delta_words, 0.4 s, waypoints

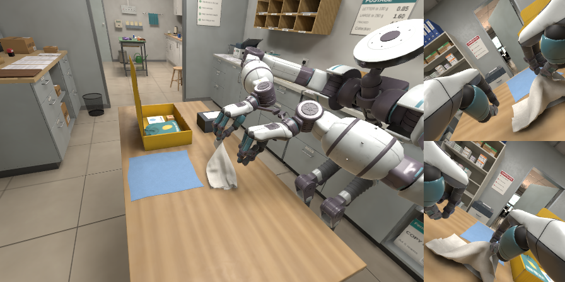R 69 394 697, -39 90 -19, -81 -43 -40, 0, tips 24 57 150, 29 73 155, 6 64 152. L 138 396 547, -40 91 -15, 85 43 32, 0, tips 18 -51 151, 27 -65 155, 9 -55 85. Base. Camera 525, 4 52 86, 100 -7 0

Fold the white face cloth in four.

R right 2 up 3t502524487i500473487m501495496 L right 1 up 2t503498500i500500500m500500501 B501500500
